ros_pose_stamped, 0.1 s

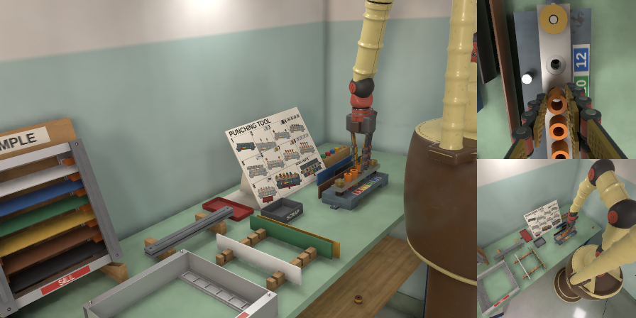R 491 -11 929, -1 0 -100, -94 -35 1, 23. Base. Camera -640 997 1483, 86 -40 -33, -44 -89 -7
pose: {position: {x: 0.4910, y: -0.0106, z: 0.9289}, orientation: {x: 0.822, y: -0.570, z: -0.003, w: 0.002}}
gripper: {position: 0.0232}
base: {forward: 0.0000, left: 0.0000, turn_left: 0.000}

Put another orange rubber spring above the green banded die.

pose: {position: {x: 0.4905, y: -0.0099, z: 0.9264}, orientation: {x: 0.822, y: -0.570, z: -0.003, w: 0.002}}
gripper: {position: 0.0212}
base: {forward: 0.0002, left: -0.0001, turn_left: 0.000}
